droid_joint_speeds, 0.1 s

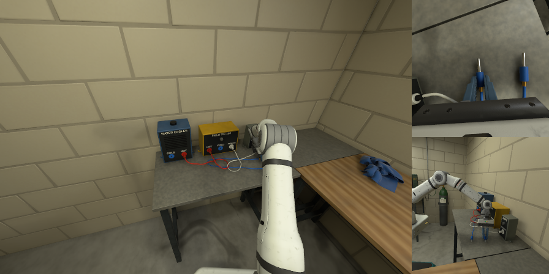R joints 10 48 73 -26 56 92, 712 -193 875, 1 -37 -93, -100 -4 0, 14. Torso joints 436. Base. Camera 12 153 1488, 84 3 -54, 4 -100 0

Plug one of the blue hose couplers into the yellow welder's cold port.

[0.00, -0.14, 0.12, 0.00, -0.10, -0.33, 1.00, 0.001, 0.000, 0.000, 0.00]
